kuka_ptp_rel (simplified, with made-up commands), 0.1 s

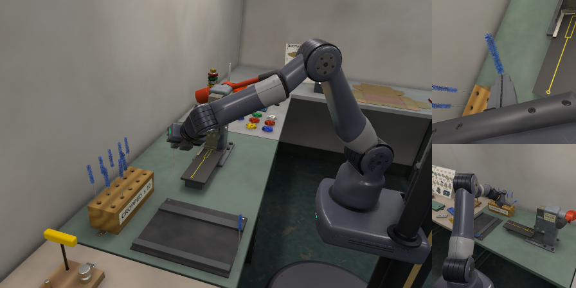R joints -22 44 71 -54 53 113, 670 97 171, 57 -46 -68, -78 -56 -27, 1. Torso joints 462. Base. Camera 330 963 660, 20 -87 -46, -96 -26 6

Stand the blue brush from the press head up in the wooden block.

PTP_REL {A1 -1.39, A2 0.81, A3 -0.28, A4 -4.25, A5 0.34, A6 1.74}
GRIP(0.0)
